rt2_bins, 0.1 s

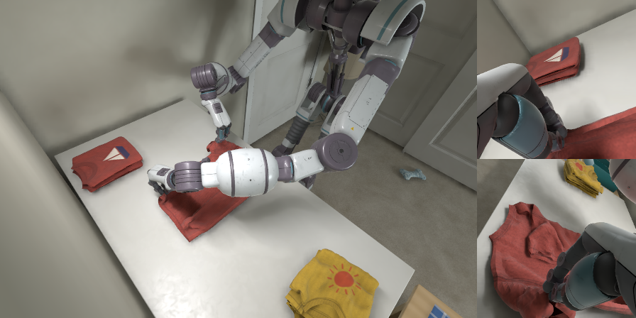R 558 -105 113, 0 -7 -100, 21 97 -6, 0, tips 21 57 153, 34 62 155, 6 63 155. L 860 -53 60, 0 -18 -98, -37 91 -17, 0, tips 18 -48 153, 28 -58 153, 6 -61 154. Base. Camera 1062 527 841, -48 -49 -73, -75 66 5

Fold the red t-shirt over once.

0 128 137 132 124 128 123 255 128 128 128 128 128 128 128 128 128 128 131 129 123 128 127 255 128 128 128 128 128 128 128 128 128 128 128 128
